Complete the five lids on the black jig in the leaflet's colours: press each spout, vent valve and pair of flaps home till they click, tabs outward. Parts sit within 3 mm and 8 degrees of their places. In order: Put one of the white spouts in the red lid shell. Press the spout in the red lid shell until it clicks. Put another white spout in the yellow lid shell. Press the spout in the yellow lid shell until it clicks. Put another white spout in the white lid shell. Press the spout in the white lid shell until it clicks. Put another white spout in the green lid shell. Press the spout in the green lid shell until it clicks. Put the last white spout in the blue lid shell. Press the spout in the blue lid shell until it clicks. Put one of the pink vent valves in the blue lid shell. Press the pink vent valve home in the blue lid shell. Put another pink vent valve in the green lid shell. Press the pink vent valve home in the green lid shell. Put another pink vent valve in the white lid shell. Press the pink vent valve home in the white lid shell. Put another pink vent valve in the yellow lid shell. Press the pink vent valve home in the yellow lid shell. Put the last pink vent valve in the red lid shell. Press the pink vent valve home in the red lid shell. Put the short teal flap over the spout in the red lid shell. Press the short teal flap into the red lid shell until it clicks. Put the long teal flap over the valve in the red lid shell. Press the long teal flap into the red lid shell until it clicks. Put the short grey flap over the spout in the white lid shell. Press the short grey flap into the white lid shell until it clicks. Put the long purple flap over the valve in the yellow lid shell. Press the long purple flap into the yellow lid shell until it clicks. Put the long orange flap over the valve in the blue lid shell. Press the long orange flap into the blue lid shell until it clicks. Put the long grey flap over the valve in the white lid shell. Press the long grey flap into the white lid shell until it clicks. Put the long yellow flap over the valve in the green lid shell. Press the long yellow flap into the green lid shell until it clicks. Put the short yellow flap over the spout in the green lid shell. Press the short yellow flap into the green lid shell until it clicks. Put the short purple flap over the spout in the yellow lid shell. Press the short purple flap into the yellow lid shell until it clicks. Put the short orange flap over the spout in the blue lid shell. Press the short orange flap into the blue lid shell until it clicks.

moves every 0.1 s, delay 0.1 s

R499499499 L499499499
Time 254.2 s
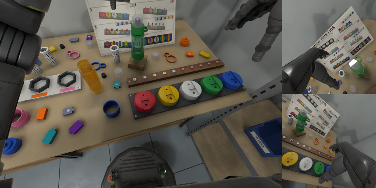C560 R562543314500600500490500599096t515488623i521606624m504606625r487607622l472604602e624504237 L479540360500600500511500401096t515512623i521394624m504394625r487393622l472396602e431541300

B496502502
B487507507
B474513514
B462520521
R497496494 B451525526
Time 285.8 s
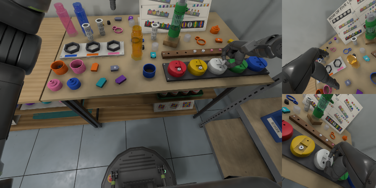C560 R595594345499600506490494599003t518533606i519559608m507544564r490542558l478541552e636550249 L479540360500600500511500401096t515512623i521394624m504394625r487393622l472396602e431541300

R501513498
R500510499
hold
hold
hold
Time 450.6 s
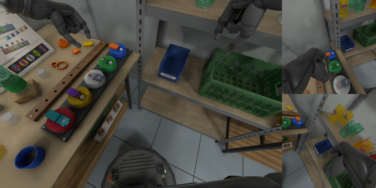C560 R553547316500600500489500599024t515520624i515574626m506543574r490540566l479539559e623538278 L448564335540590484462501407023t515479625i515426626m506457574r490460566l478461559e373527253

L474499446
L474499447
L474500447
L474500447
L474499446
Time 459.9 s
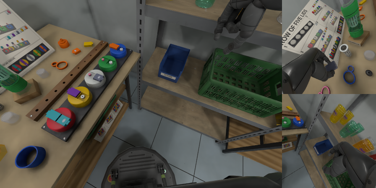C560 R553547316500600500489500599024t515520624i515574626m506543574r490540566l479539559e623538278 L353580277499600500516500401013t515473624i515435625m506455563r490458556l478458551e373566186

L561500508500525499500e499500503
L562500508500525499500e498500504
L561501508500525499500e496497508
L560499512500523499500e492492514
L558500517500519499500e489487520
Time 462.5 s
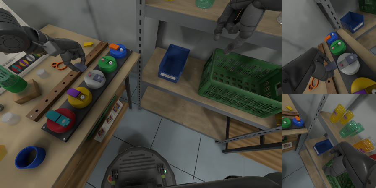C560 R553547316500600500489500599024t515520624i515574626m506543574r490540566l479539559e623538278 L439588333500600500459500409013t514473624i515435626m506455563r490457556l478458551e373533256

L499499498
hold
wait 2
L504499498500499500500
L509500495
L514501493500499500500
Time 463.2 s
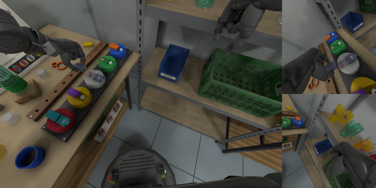C560 R553547316500600500489500599024t515520624i515574626m506543574r490540566l479539559e623538278 L440588333500600500460500408013t514473624i515435626m506455563r490457556l478458551e373533256

L517502491500499500500
L515502493
L511502494500499500500t502484496
L505504497
L502508498
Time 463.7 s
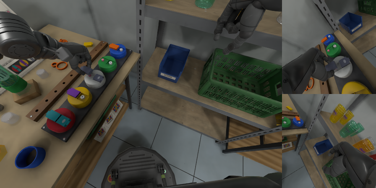C560 R553547316500600500489500599024t515520624i515574626m506543574r490540566l479539559e623538278 L446590330500600500462500408013t514473624i515435626m506455563r490457556l478458551e375533259

L500511499e501500502
L500510499e501502502
L500507499e500502501
L500504499
L501502498
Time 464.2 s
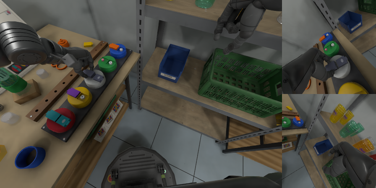C560 R553547316500600500489500599024t515520624i515574626m506543574r490540566l479539559e623538278 L447595330500600500462500408013t515473624i515435626m506455563r490457556l478458551e375534259

L502500498t502489497i502512497
Lt501496499i501504499
R500499499 Lt500501500i500499500
Li500498500
Lt500501500i500498500
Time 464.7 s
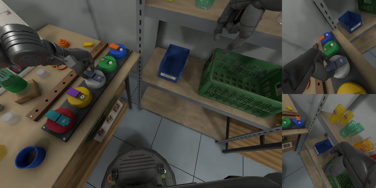C560 R553547316500600500489500599024t515520624i515574626m506543574r490540566l479539559e623538278 L447595329500600500462500408015t515475625i515434626m506455563r490457556l478458551e375534260

Lt500502500i500497500
Lt500505500i500493500m500500502r500501501l500501501
Lt500506500i500490500m500501505r500500503l501503503
Lt500503500i500491500m500500506r500501504l500501504
Li500494500m500500506r500503505l500501503
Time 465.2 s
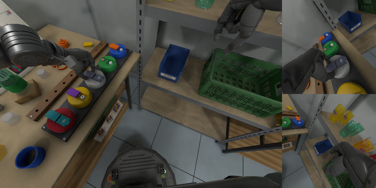C560 R553547316500600500489500599024t515520624i515574626m506543574r490540566l479539559e623538278 L447595329500600500462500408024t515480625i515427625m506456566r490458558l478460553e375534260

Lm500500505r500502506l500501505
Lm500501504l501501504
Lt500498500i500499500m500501503r500500504l501500504
Lt500493499i500505499m500501501r500500501l501500501
Lt501488498i501511499m500500497r500500498l500499498
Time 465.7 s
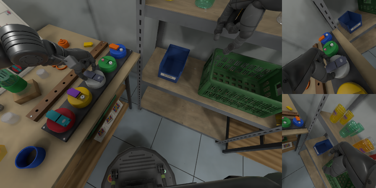C560 R553547316500600500489500599024t515520624i515574626m506543574r490540566l479539559e623538278 L447595329500600500462500408025t515480625i515424625m506456573r490460566l479461559e375534260

Lt501486497i501514498m500500497l501500497
L500499500t501492498i501508499m500500497r500500497
L501499502t500509501i499494501m500500502r500500502l500500502
L502499503t500511501i499492501m500501503r500500502l500500502
L502499503t500510501i499491501
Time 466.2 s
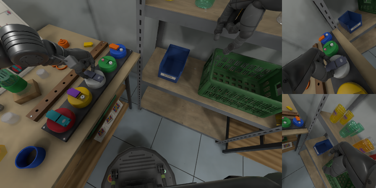C560 R553547316500600500489500599024t515520624i515574626m506543574r490540566l479539559e623538278 L447595330500600500462500408018t515476624i516430625m506457571r490460564l479461557e376534261

Lt500503501m500500502r500500501l500500502
Lt500499500
Lt500497500l500500501
hold
L500500500
Li500500501
hold
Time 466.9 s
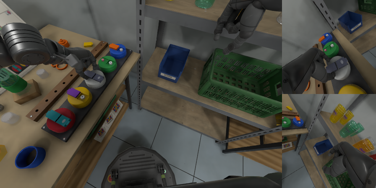C560 R553547316500600500489500599024t515520624i515574626m506543574r490540566l479539559e623538278 L448595331500600500462500408025t515481625i515423626m506457574r490460566l479461560e376534261

L499500498i500503500
L498500495i500503499
L498500494
Li500503499
Li501505499
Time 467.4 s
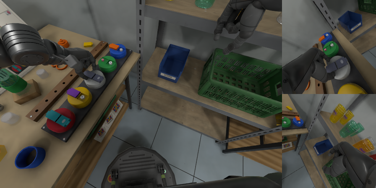C560 R553547316500600500489500599024t515520624i515574626m506543574r490540566l479539559e623538278 L447595330500600500462500408024t515479624i514422626m506457574r490460566l479461560e375534260

Li501506499
Li501507499
L499498497i501508499
L499491497i501509499
L499485496i501510499
L497486490i502510499
L494492485i501504500
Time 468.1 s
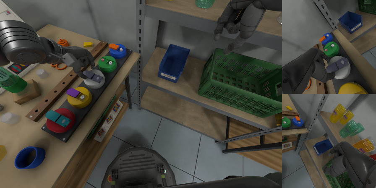C560 R553547316500600500489500599024t515520624i515574626m506543574r490540566l479539559e623538278 L447592329500600500462500408021t515480625i515430625m506457574r490460566l479461560e374533258

L493498485i500497501
L494502488i499495501
L497506493
L499508497
L500509498
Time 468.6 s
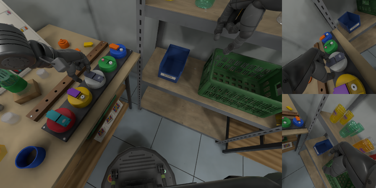C560 R553547316500600500489500599024t515520624i515574626m506543574r490540566l479539559e623538278 L445592323500600500462500408023t515480625i515427626m506457574r490460566l479461560e372535254

L500509498
L500509498
hold
L499508498i500497501
hold
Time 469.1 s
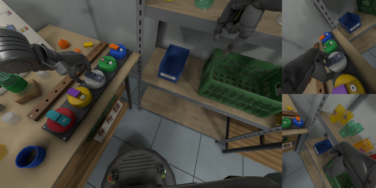C560 R553547316500600500489500599024t515520624i515574626m506543574r490540566l479539559e623538278 L445593324501600502462502408022t515480625i515428625m507457574r490460566l479461560e372536254

hold
L499501498t500499500
L499493498e502492501
L500479499
L500464500i500501500
L500459499
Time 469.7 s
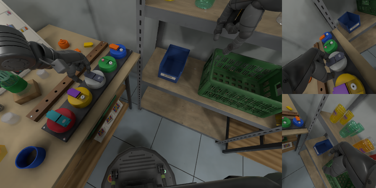C560 R553547316500600500489500599024t515520624i515574626m506543574r490540566l479539559e623538278 L445588323500600500462500408023t515479625i515426626m507457574r490460566l479461560e372532253

L500463498
L500472499
L500481499
L500490499
L500496499
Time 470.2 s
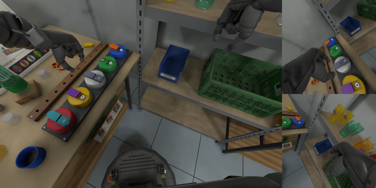C560 R553547316500600500489500599024t515520624i515574626m506543574r490540566l479539559e623538278 L444574323500600500462500408022t515479625i515427626m507457574r490460566l479461560e373529252

hold
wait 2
L500499499
R500495498 L500495499
R500488498e497496503 L500488499501500500500e500501501
R500481497501500500500e496491502 L500481498e500499501
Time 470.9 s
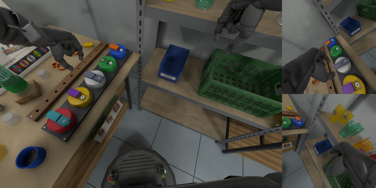C560 R553546316500600500489500599024t515520624i515574626m506543574r490540566l479539559e622538279 L444573324500600500462500408022t515479625i515427626m507457574r490460566l479461560e373529253

R500476497e496485500 L500476498e500493501
R500473497e495482500 L500472498e502491501
R500472499e495480500 L500472499e503489501
R499474500e496479498 L500473500e503486500
R500474500e497478497 L500474500e503484499
